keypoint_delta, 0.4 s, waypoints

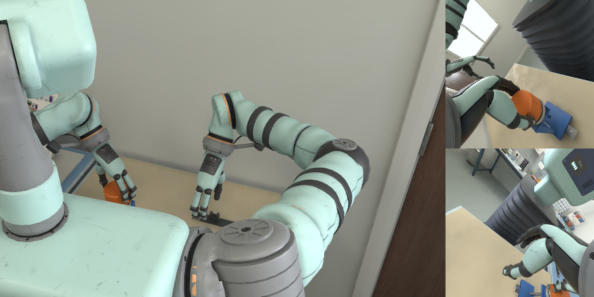R -19 746 728, -2 100 0, -47 -1 -88, 50, tips 12 8 105, 18 70 105, 3 70 106. L -231 776 798, 0 100 0, -81 0 58, 49, tips 12 -9 104, 17 -70 105, 3 -71 105. Base. Camera 931, 1 63 78, 100 -1 0

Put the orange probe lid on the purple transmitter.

R500500500502500504498499496t500500500i500500500m500500500 L500501503551499512447499485t501481497i500512499m501507499 B500500500
